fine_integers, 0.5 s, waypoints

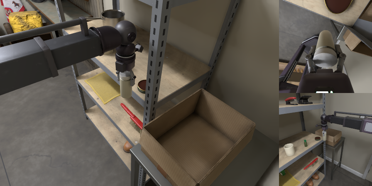R 568 492 249, 0 -1 -100, 92 -39 0, 47. Camera 658 -52 711, -5 72 -69, 99 10 4
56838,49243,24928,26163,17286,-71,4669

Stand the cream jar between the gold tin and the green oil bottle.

56688,59398,24904,28859,12485,-67,3768
